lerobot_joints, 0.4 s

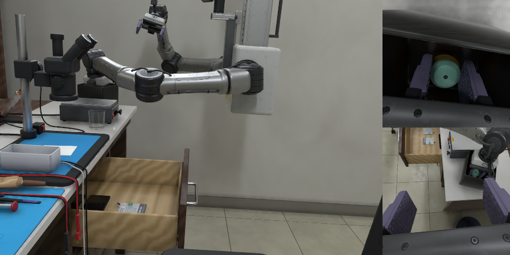R joints 83 31 -35 107 -76 85 -19, 462 -82 556, 13 81 -56, 97 2 25, 94. L joints 83 18 -72 64 -94 97 -63, 646 94 272, -6 -17 -98, -95 31 0, 39. Torso joints 109. Base. Camera 259 1511 565, -1 -96 -27, -100 -1 6
{"right_j1.pos": 82.8, "right_j2.pos": 31.2, "right_j3.pos": -34.6, "right_j4.pos": 107.5, "right_j5.pos": -76.3, "right_j6.pos": 85.2, "right_j7.pos": -19.2, "right_grip.pos": 100, "left_j1.pos": 83.5, "left_j2.pos": 18.1, "left_j3.pos": -71.5, "left_j4.pos": 64.3, "left_j5.pos": -93.6, "left_j6.pos": 97.4, "left_j7.pos": -62.5, "left_grip.pos": 41, "t1.pos": 109.1, "forward.pos": 0.0, "left.pos": 0.0, "turn_left.pos": 0.0}

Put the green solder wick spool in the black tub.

{"right_j1.pos": 82.8, "right_j2.pos": 31.2, "right_j3.pos": -34.6, "right_j4.pos": 107.5, "right_j5.pos": -76.3, "right_j6.pos": 85.2, "right_j7.pos": -19.2, "right_grip.pos": 100, "left_j1.pos": 83.5, "left_j2.pos": 18.1, "left_j3.pos": -71.5, "left_j4.pos": 64.1, "left_j5.pos": -93.6, "left_j6.pos": 97.4, "left_j7.pos": -62.7, "left_grip.pos": 70, "t1.pos": 109.1, "forward.pos": 0.0, "left.pos": 0.0, "turn_left.pos": 0.0}
